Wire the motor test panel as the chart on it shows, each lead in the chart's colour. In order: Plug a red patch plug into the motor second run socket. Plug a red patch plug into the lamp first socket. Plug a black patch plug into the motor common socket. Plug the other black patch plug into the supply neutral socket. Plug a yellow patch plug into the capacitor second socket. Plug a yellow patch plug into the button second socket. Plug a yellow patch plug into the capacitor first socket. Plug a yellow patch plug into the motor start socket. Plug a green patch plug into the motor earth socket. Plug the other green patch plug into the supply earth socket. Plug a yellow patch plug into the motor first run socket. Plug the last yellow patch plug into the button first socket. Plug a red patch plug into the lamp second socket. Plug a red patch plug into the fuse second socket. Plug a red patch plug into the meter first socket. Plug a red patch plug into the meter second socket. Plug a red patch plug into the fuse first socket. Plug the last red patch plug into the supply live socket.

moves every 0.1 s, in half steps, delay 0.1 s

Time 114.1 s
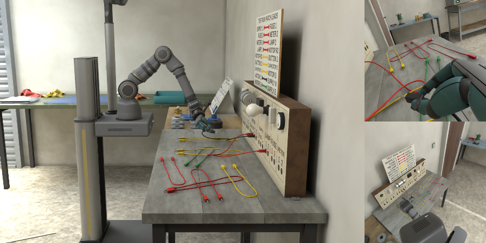C512 R535600678572554457448500414000t513530604i513549605m505534554e474511740

R567480450500418503500
R575478446502424501500
R574482448502442501500
R568484453
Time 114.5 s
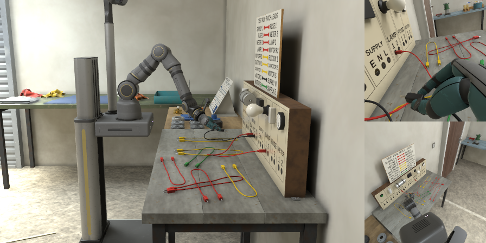C512 R545597672583555489487500401000t513530604i513549605m505534554e472511731

R548490466
R530492480
hold
hold
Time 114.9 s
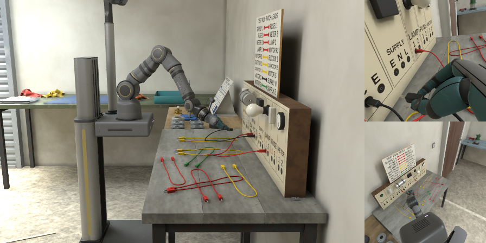C512 R552596668583555498497500400000t513530604i513549605m505534554e473512727

hold
hold
B500499500
B500491500
B500476500
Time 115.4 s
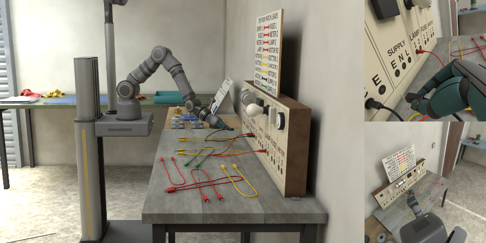C512 R553595667583555498497500400000t513530604i513549605m505534554e473513726

B500460500
B500448500
B500442499
B500444499
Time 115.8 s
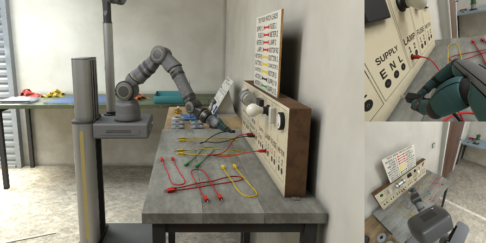C512 R553595651583555498497500400000t513530604i513549605m505534554e473513707

B500452500
B500466500
B500483500
hold
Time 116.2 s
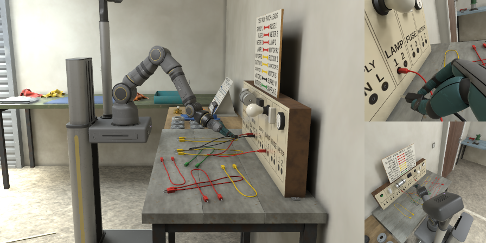C512 R552595632583555498497501400000t513530604i513549605m505534554e473513693

hold
hold
hold
hold
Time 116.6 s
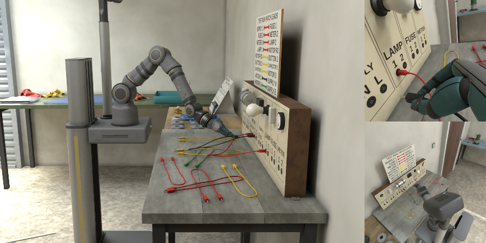C512 R552595633583555498497500400000t513530604i513549605m505534554e473513693

hold
R522496501
R544498501
R572510501
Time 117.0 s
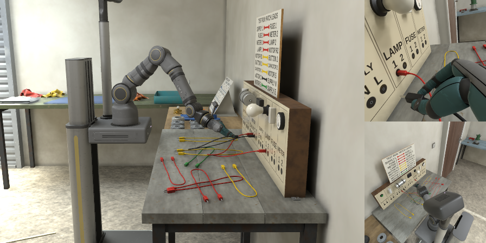C512 R553595633583555498497500400000t513530604i513549605m505534554e473513693

R588528499
R587540500
R574546501
R553540502
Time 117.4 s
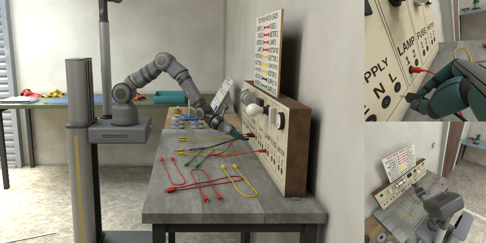C512 R567600633583555498497500400000t513530604i513549605m505534554e481522694

R536530502
R520518500
hold
hold
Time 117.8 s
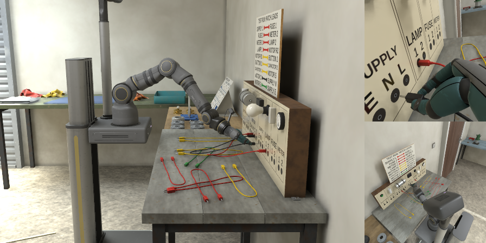C512 R571604633583555498497500400000t513530604i513549605m505534554e484528695

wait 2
R504500498500498500500
R510500497
R512500497
R516500499
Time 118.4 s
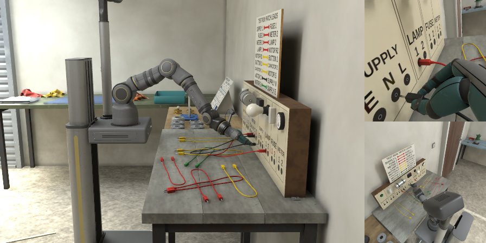C512 R572604633583555498498500400000t513530604i513549605m505534554e485528694

R516498499
R517498500
R519498502
R520500503
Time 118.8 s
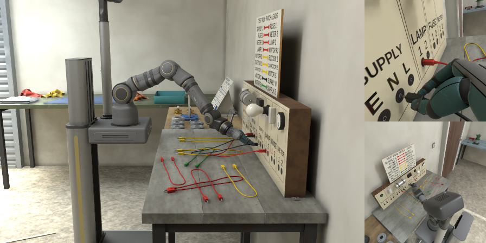C512 R574604633583555499498500400000t513530604i513549605m505534554e486530695

R524500505
R526500505498498499500
R525500506
R525500506
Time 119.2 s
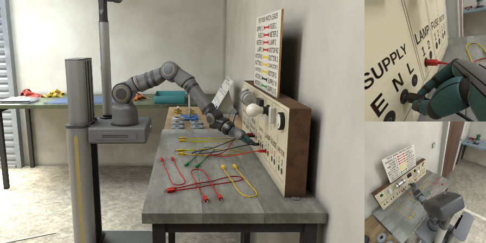C512 R577604633584555499498500400000t512530604i513549605m505534554e487532696

hold
hold
hold
hold
